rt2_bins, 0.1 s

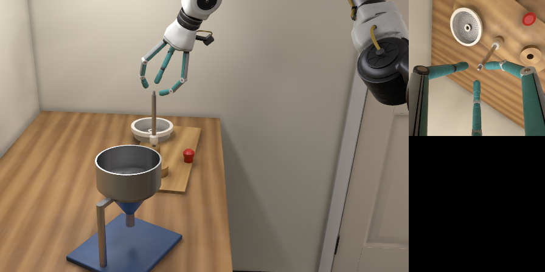R 290 -737 216, 19 -44 -88, 61 75 -24, 38, tips 0 -26 199, 22 12 199, -22 13 199. Base. Camera 849 322 617, -51 -75 -41, -84 55 5

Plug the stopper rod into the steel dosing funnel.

0 128 128 122 128 128 128 208 128 127 129 130 130 130 126 129 129 128 128 128
